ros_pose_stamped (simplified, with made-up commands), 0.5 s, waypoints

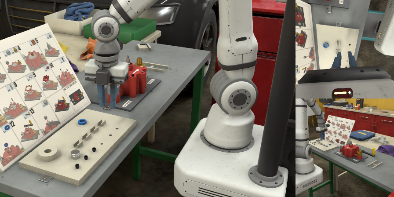R 376 181 88, 2 -2 -100, -98 -20 -2, 22. Camera -94 989 558, 35 -83 -44, -92 -40 1
pose: {position: {x: 0.3755, y: 0.1807, z: 0.0884}, orientation: {x: 0.776, y: -0.631, z: 0.015, w: 0.001}}
gripper: {position: 0.0216}

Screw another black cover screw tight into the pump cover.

pose: {position: {x: 0.3564, y: 0.2909, z: 0.0445}, orientation: {x: 0.882, y: -0.471, z: 0.010, w: -0.007}}
